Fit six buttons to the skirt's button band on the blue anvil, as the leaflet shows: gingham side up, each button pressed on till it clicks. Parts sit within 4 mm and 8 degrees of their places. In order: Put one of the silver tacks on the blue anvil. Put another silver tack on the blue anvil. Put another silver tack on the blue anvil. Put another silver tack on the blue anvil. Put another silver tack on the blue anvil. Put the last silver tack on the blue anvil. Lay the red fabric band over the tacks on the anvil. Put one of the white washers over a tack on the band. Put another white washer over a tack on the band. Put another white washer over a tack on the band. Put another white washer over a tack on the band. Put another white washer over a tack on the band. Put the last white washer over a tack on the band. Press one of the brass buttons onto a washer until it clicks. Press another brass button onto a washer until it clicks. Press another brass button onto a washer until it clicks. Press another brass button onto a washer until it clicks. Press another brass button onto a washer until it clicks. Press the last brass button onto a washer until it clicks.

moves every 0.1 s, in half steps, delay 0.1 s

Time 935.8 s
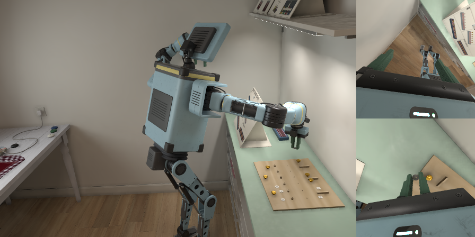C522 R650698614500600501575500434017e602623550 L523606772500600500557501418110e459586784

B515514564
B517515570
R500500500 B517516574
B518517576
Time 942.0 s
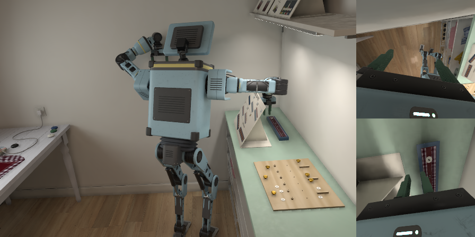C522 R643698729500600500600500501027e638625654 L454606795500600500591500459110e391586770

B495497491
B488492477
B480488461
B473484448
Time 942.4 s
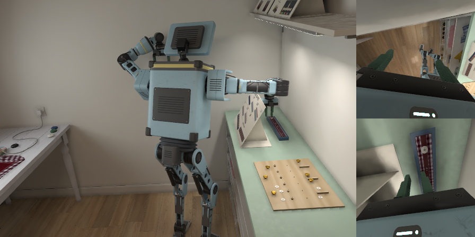C522 R647698714500600500600500494027e637625639 L463606792500600500589500453110e398586771

B468481438
B464479432
B464480432
B466481436
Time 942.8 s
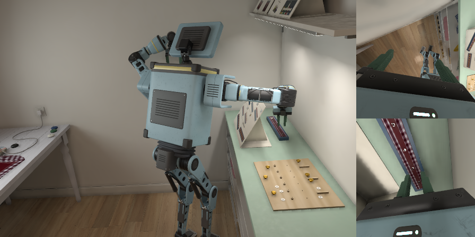C522 R653698665500600500597500474027e628625594 L489606777499600500578501437110e421586771

B470483442
B476486453
B483490467
B492495483
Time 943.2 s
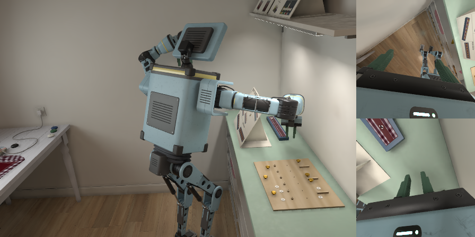C522 R651698628500600501592500460027e616625562 L505606764499600500567501426110e437586768

B497497492
B496493487
B491486473
B486479459
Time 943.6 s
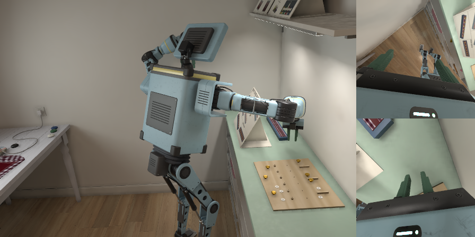C522 R650698618500600500590499456027e613625552 L511607761500600500564500423110e444586766

B482474448
B479470441
B477468437
B477469437
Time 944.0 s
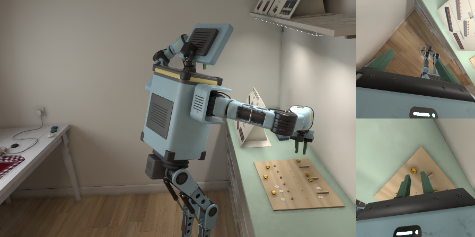C522 R645698569500600500579500439027e597625517 L536606736499600500547500412110e468586757

B479470439
B481473446
B484478455
B489484467
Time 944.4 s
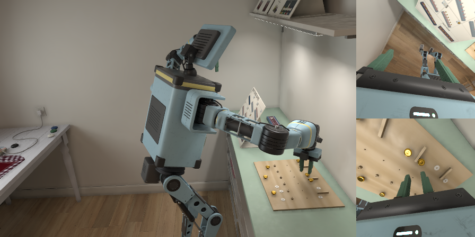C522 R635698534500600500570500428027e577625486 L551606715499600501534501406110e489586745

B494490480
hold
hold
hold
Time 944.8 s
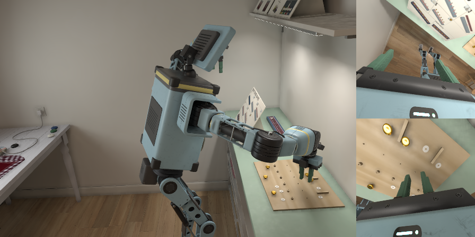C522 R631698527500600500567500426027e572625480 L554606711500600500531501405110e494586742

hold
hold
hold
hold
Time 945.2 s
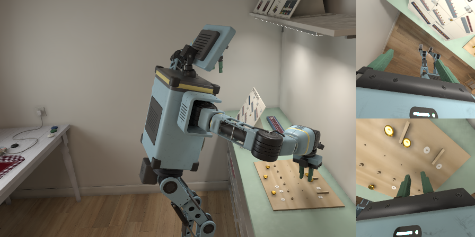C522 R631698527500600500567500426027e572625480 L554606711500600500531500405110e494586742

hold
hold
hold
R479500506500496500500
R454500513500492500500
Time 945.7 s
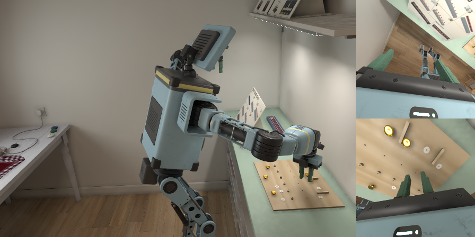C522 R631698527500600500568500426027e571625480 L554606711500600500531500405110e494586742

R429502517500490500500
R414506521499488502500
R409516521499488502500
R416522521502492501500
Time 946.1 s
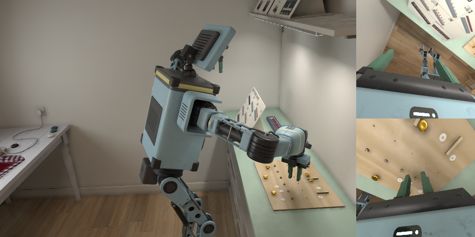C522 R615699531500600500573499432027e565623475 L554606711500600500531500405110e494586742

R436522517
R457516511
R477510505499500502500
hold
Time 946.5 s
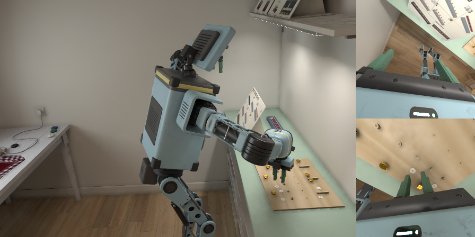C522 R602703535500600500575500434027e562624473 L554606711500600500531500405110e494586742

hold
hold
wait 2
R502500501
hold
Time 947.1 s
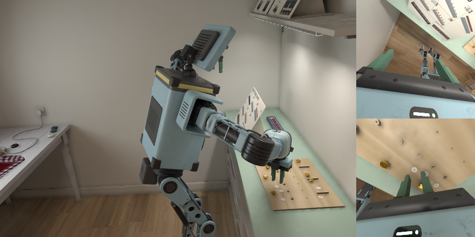C522 R602704535500600500575500434027e562624473 L554606711500600500531500405110e494586742

hold
hold
R500512506
R501526509
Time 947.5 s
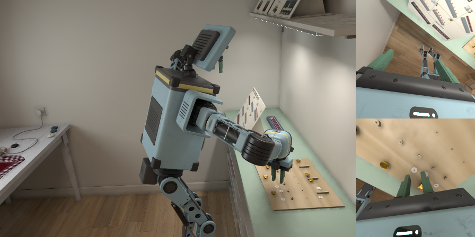C522 R602705535500600500575500434027e563624474 L554606711500600500531500405110e494586742

R500532506
R501530503501500498500
R499526502
R498520499
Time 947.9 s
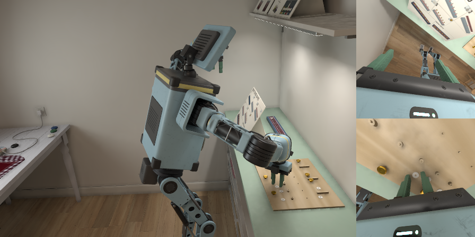C522 R603711536500600500575500434027e565627475 L554606711500600500531500405110e494586742

hold
hold
R502500501
R502500501500500500486
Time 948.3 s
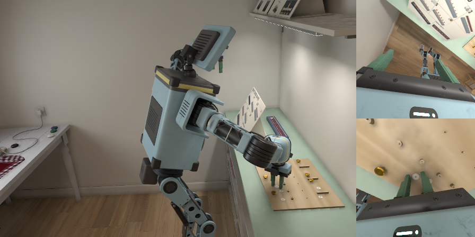C522 R602713536500600500575500434026e565627475 L554606711500600500531500405110e494586742

hold
R500500500
hold
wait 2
R500482500
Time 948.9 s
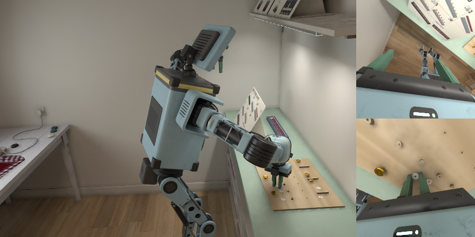C522 R602712536500600500575500434017e565627475 L554606711500600500531500405110e494586742

R502464501
R509448499
R520440496500504500500
R551452491500510500500
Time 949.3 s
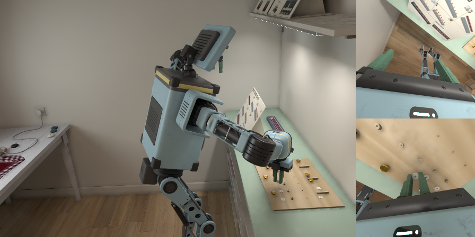C522 R605702536501600501574500433017e563624474 L554606711500600500531500405110e494586742

R580474488499514502500e528496517
R592490487499514502500e540502527
R597496485498516499500
R588500486499516497500
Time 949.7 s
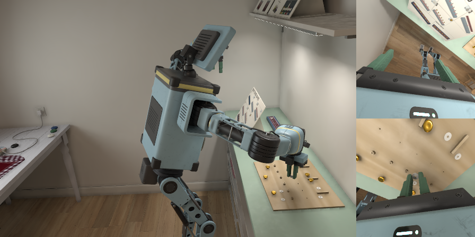C522 R626698533500600500565500424017e571625479 L554606711500600500531500405110e494586742

R573500488501512498500
R556500490501508498500
R540500494499506497500
R522500497498504499500
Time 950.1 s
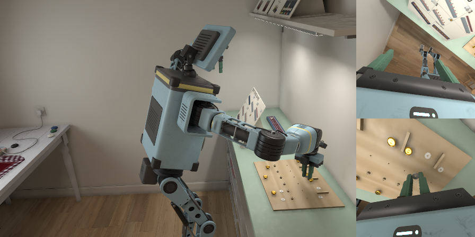C522 R636698531500600500561500420017e576626484 L554606711500600500531500405110e494586742

R506500500500502500500
R500500500
hold
hold
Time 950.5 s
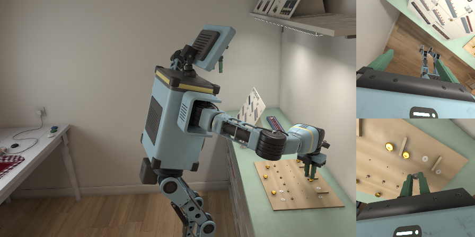C522 R637698531500600500560500420017e577627485 L554606711500600500531500405110e494586742

hold
B501501504
B503504515
B505509530
B508514545
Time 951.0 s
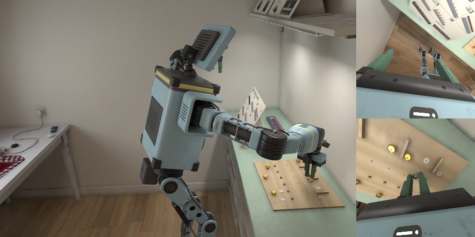C522 R640698536500600501562500422017e582627491 L551606713500600501534501406110e488586744

B510518557
B511520565
B511521569
B511520567
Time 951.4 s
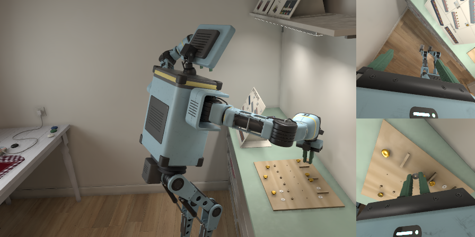C522 R650698574500600500575500434017e603627520 L531606732500600500550500413110e462586750

B511519562
B509516554
B507513543
B505508528
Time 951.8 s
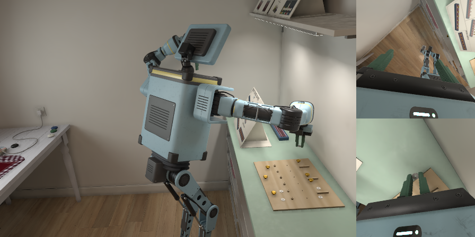C522 R654698615500600500587500450017e617627549 L507606748500600500566500425110e439586752

B502503513
B502502509
B506504520
B511507537
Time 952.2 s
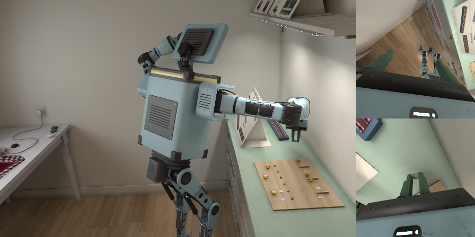C522 R654698622500600501588500453017e620627557 L502606749500600500569501427110e433586752

B515510551
B517513560
B519514567
B519515569
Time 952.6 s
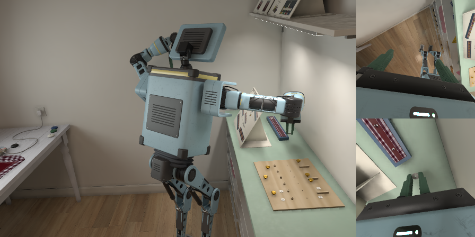C522 R653698657500600500595500468017e631627590 L483606758499600500579500439110e412586748

B519514566
B517512559
B514510549
B510507536
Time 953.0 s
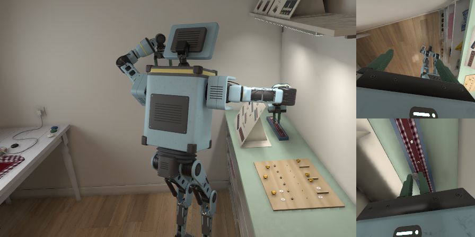C522 R645698697500600500599500487017e636627625 L458606764500600500590500456110e392587741

B505504520
hold
hold
hold
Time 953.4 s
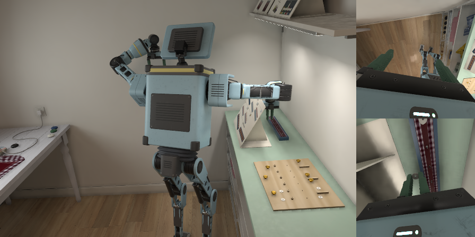C522 R642698708500600500600500492017e636627632 L451606764500600500592500460110e388586739

hold
hold
hold
hold
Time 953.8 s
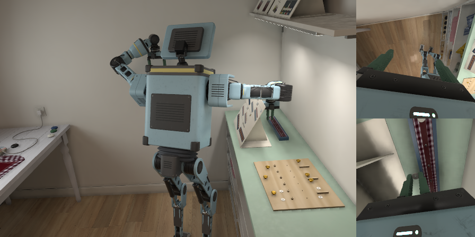C522 R642698707500600500600500492017e636627631 L452606764500600500592500460110e388586739

hold
R512502517
R527506536500498500500
R538508551
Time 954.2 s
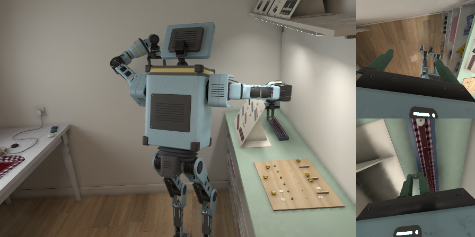C522 R644699711500600500600500493017e636628636 L451606764500600500592500460110e388586739

R543508558499498498500
R537506549
R527504536502498499500
R515502520502498499500
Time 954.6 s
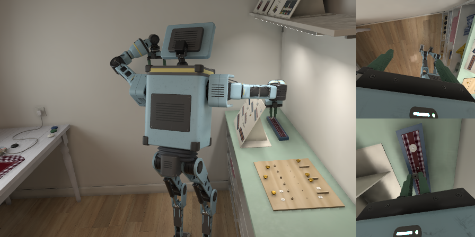C522 R652700721499600500600501494017e633630648 L452606764499600500592500460110e388586739

hold
hold
hold
hold
R500518496
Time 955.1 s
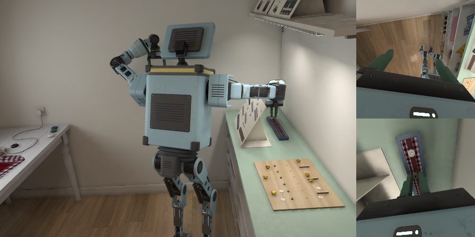C522 R653700722500600500600500494017e633630648 L452606764500600500592500460110e388586739

R501532493
R500532496
R500522500
R499518498
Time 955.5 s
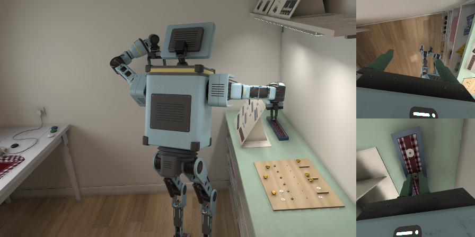C522 R653707721500600500600500494017e633633649 L452606764500600500592500460110e388586739

R500514500
hold
hold
hold
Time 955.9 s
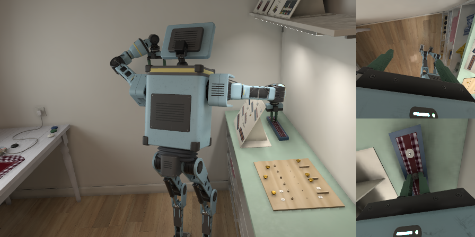C522 R653708721500600500600500494017e632633649 L452606764500600500592500460110e388586739

R502500499500500500510
hold
hold
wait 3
R500482500
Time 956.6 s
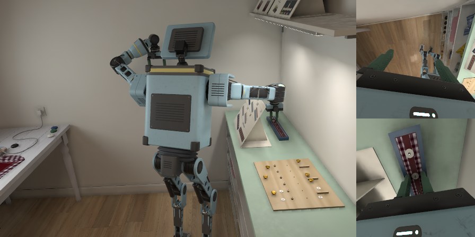C522 R653708721500600500600500494027e632633649 L452606764500600500592500460110e388586739

R498464496
R499454483
R497458462500498500500
R496472436
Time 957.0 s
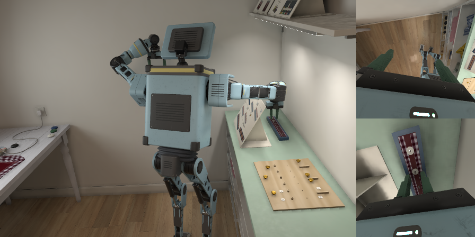C522 R653701718500600500600500495027e635629643 L451606764500600500592500460110e388586739

R496490417498496501500
R495500415
R494502426
R496500445501498502500
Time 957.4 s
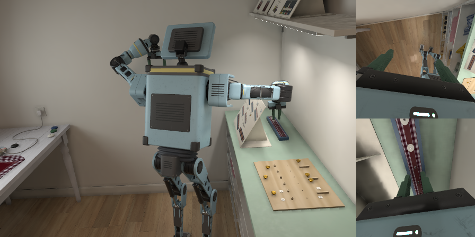C522 R652698701500600500600500497027e636626626 L452606764500600500592500460110e388586739

R498500461
R500500480
R499500494
hold
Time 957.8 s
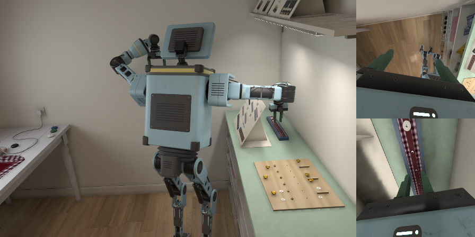C522 R651698694500600501600500498027e636625620 L452606764500600500592500460110e388586739

hold
hold
B500500494
B500500485
B499499474
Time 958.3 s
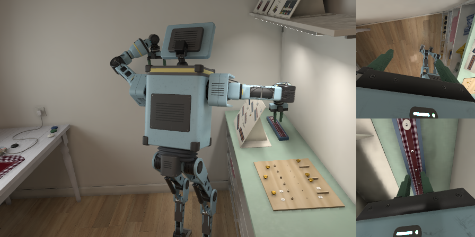C522 R652698691500600500600500496027e636625617 L454606765500600500591500458110e390586741

B499499463
B499499453
B499499445
B499498438
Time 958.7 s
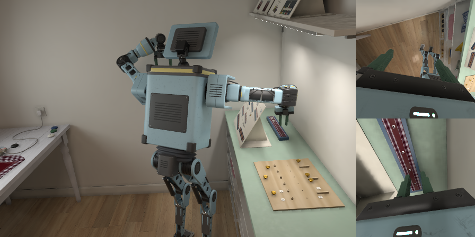C522 R657698672500600500599500484027e631625597 L468606768500600500586500448110e405586753

B498498432
B498498427
B498498424
B499498422
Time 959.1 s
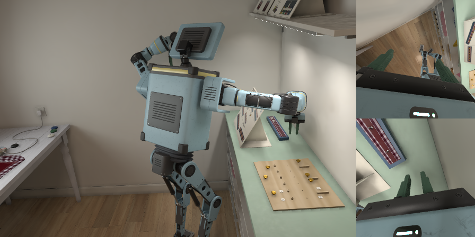C522 R660698630500600500592500461027e618625567 L500606768499600500571500429110e432586768

B499498422
B498499424
B498499427
B498498431
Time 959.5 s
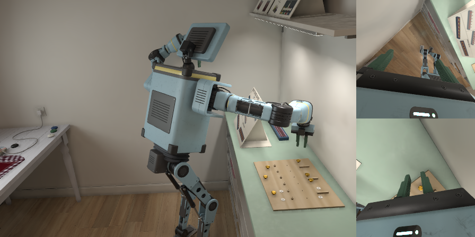C522 R654699595500600501582500443027e597625538 L526606763499600500555500416110e463586778

B499498438
R502502501 B499499445
B499499453
B499499462
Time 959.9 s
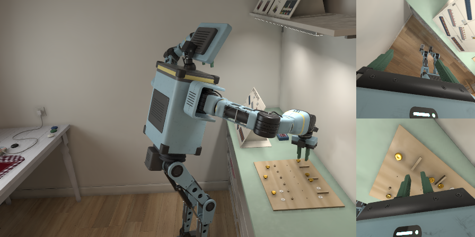C522 R641699563500600501569500428027e578625521 L549606753499600500537501407110e487586780

B499499473
B500500484
hold
hold
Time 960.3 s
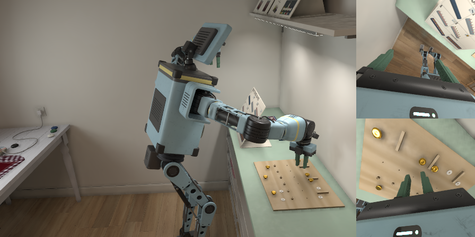C522 R636699554500600501565500424027e571625516 L555606749500600500531501405110e495586780

hold
hold
hold
hold
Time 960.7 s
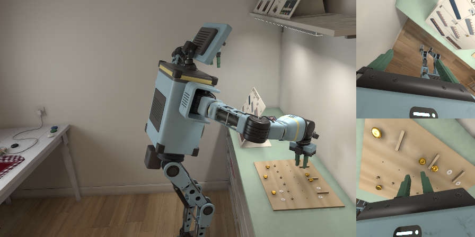C522 R637699554500600500565500424027e572625516 L555606749500600500532500405110e495586780

hold
R505500485
R511500466
R515500448
